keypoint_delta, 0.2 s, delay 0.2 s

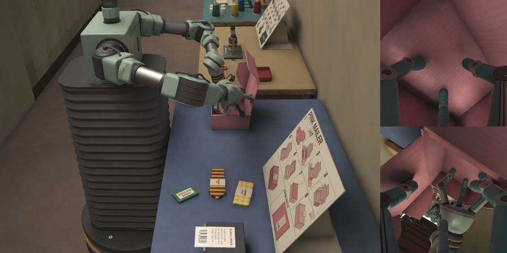R 163 858 1545, 24 56 80, -97 12 21, 96, tips 0 -56 146, 49 28 147, -49 28 146. L 137 958 1622, 26 96 -5, 94 -26 -20, 68, tips 0 42 144, 36 -21 144, -36 -21 144. Base. Camera 980, -2 54 84, 100 4 0

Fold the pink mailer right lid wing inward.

R487498500504498498495499501t500494500i500500500m500500500 L499511502513497497488504502t500499499i507496502m492492502 B500500500
